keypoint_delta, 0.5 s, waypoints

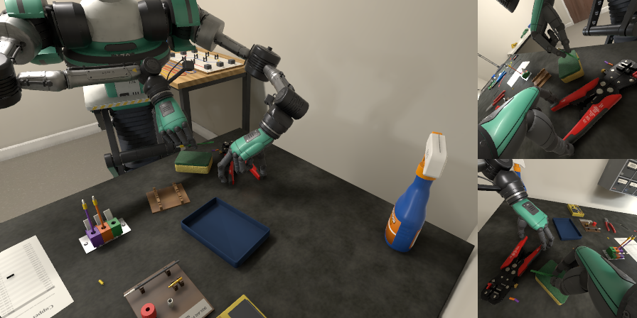R -126 388 679, 36 92 13, 26 3 -96, 0, tips 15 40 124, 17 55 125, 6 44 67, -10 42 59, -22 41 54. L 13 438 605, -2 100 -2, 98 2 22, 89, tips 14 7 124, 23 -93 127, 6 -101 126, -10 -40 61, -22 -40 55. Base. Camera 457, 0 54 84, 100 0 0

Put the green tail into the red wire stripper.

R541518567496503497494503497t501506498i501494498m500500500r499500500l500500500 L500501500486499497515500503t501492502i499509501m500500500r500500500l500500500 B500500500
